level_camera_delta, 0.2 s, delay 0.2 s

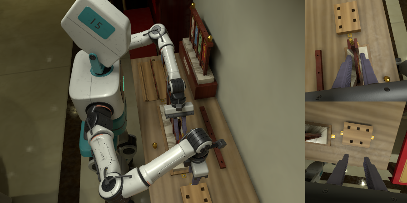R 105 934 417, 0 100 0, 15 0 -99, 40. L 79 1041 666, 6 90 -43, -99 0 -14, 22. Base. Camera 2029, -4 76 65, 100 6 0

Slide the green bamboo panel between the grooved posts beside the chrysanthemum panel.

R500500500500500500500 L500467502500500500500 B500500500
